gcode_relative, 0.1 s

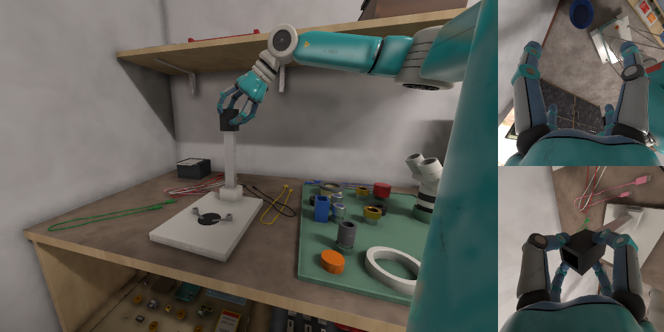R 531 -440 276, 62 24 -74, -75 47 -47, 48, tips 0 -30 123, 31 0 123, 0 31 122, -31 0 123. L 373 303 397, -5 0 -100, 28 -96 -2, 126, tips 0 73 123, 73 0 123, 0 -73 123, -73 0 123. Base. Head -49 14. Camera 138 -70 268, 64 -73 -25, -75 -66 0

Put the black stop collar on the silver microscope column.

T1 G91 G1 X-0.4 Y-0.1 Z-11.7 A0.0 B0.0 C0.0 S32.9
